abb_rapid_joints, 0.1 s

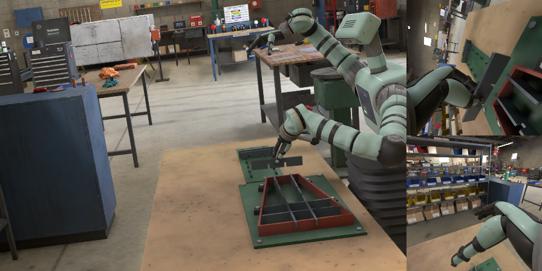R joints 146 62 -82 110 -134 102 -75, 503 -42 431, 54 51 -67, 75 -66 10, 81, tips 13 -10 103, 18 89 104, 3 90 105. L joints 32 75 -5 116 119 -77 -36, 494 279 99, 45 1 -89, -7 100 -3, 1, tips 13 -33 104, 19 -46 106, 4 -47 105. Torso joints 179. Base. Camera 587 1933 646, 8 -96 -25, -99 -5 -13
T_ROB_R: MoveAbsJ [145.8,61.5,-81.9,109.6,-133.9,102.1,-74.7], vmax, fine, tool0;
T_ROB_R: g_MoveTo 80.6;
T_ROB_R: Set_thumb [12.6,-10.3,103.3];
T_ROB_R: Set_index [17.8,89.0,104.3];
T_ROB_R: Set_middle [3.4,89.6,105.3];
T_ROB_L: MoveAbsJ [32.1,74.8,-4.8,116.3,119.0,-76.6,-36.2], vmax, fine, tool0;
T_ROB_L: g_MoveTo 1.0;
T_ROB_L: Set_thumb [13.0,-33.0,104.3];
T_ROB_L: Set_index [18.6,-46.0,105.6];
T_ROB_L: Set_middle [3.7,-47.1,104.8];
Set_torso [179.0];
Set_base [0.0,0.0,0.0];

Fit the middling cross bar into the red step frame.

T_ROB_L: MoveAbsJ [22.3,77.7,4.7,111.7,127.0,-79.2,-45.4], vmax, fine, tool0;
T_ROB_L: g_MoveTo 0.0;
T_ROB_L: Set_thumb [14.8,-49.4,97.3];
T_ROB_L: Set_index [17.0,-34.6,100.8];
T_ROB_L: Set_middle [4.0,-42.2,102.4];
Set_base [0.1,0.1,0.0];
